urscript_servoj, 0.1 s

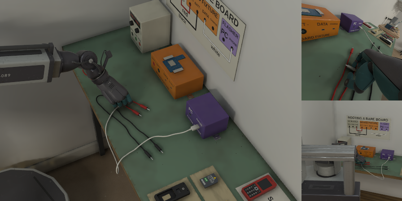R joints 16 72 9 -34 -51 90, 574 -216 855, 25 9 -96, 12 -99 -6, 5, tips 18 30 104, 18 65 105, 6 36 86, -9 31 78, -18 32 70. Torso joints 702. Camera -9 -1044 1994, 44 50 -75, 74 -67 -1
servoj([0.2736, 1.2569, 0.009, -0.5905, -0.8889, 1.5651])
rq_move(241)
set_thumb([0.018, 0.030, 0.104])
set_index([0.018, 0.065, 0.105])
set_middle([0.006, 0.036, 0.086])
set_ring([-0.009, 0.031, 0.078])
set_little([-0.018, 0.032, 0.070])
set_torso([0.702])

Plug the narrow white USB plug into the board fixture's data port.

servoj([0.2741, 1.2572, 0.009, -0.5881, -0.8892, 1.5634])
set_thumb([0.018, 0.031, 0.104])
set_little([-0.018, 0.032, 0.071])
